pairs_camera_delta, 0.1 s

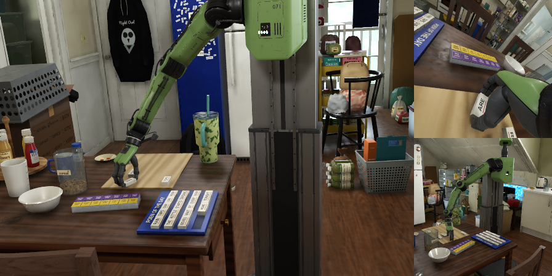R -310 165 1745, 6 96 29, -62 26 -74, 62, tips 15 8 125, 24 85 125, 6 85 126, -10 41 66. Base. Camera 653, -7 -96 -28

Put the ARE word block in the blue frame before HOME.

position x=+0 y=+0 z=+0 rotation rx=+0.0 ry=+0.0 rz=-0.2 grip=-10 thumb thumb_x=+0 thumb_y=+4 thumb_z=+0 index index_x=+0 index_y=-5 index_z=+0 middle middle_x=+0 middle_y=-5 middle_z=+0 ring ring_x=+0 ring_y=+0 ring_z=+0 | base forward=+0 left=+0 turn_left=+0.0
